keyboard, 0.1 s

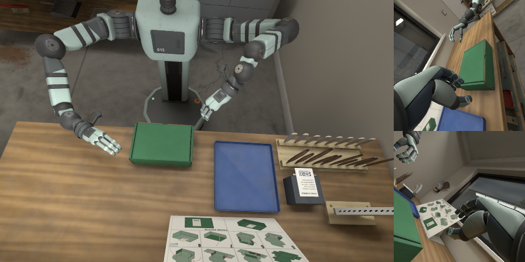R -239 699 238, 71 55 -44, 46 -83 -30, 35, tips 12 15 104, 17 63 106, 3 63 105, -10 64 102. L 96 680 391, -11 99 -9, 77 14 63, 30, tips 12 -18 104, 18 -61 105, 3 -61 105, -10 -62 102. Base. Camera 1687, 7 91 41, 100 -7 0

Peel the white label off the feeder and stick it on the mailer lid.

R> a2 L> a2 B 4 8 1.1
